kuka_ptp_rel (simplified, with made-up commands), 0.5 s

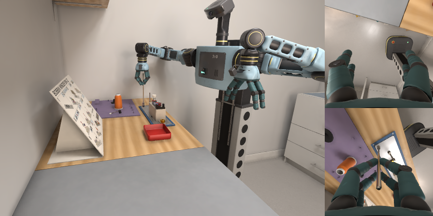R joints 60 93 -50 125 -83 97 74, 357 -370 180, 0 0 -100, -75 66 0, 1, tips 18 -9 131, 19 9 131, -19 5 130, -19 -6 130. L joints 100 103 -78 138 -75 106 -54, 286 359 220, 0 0 -100, 0 -100 0, 112, tips 19 66 131, 19 -66 131, -19 -66 131, -19 66 131. Torso joints 679. Base. Camera 920 826 406, -49 -82 -29, -86 51 2

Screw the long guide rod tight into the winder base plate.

R: PTP_REL {A1 -2.35, A2 2.15, A3 1.41, A4 -2.41, A5 0.21, A6 -1.34, A7 59.00}
R: GRIP(0.0)
R: SET_thumb({thumb_x 0.7, thumb_y 3.0, thumb_z -1.0})
R: SET_index({index_x 0.0, index_y -3.5, index_z -2.1})
R: SET_middle({middle_x 0.0, middle_y -3.0, middle_z -2.0})
R: SET_ring({ring_x 0.0, ring_y 3.5, ring_z -2.0})
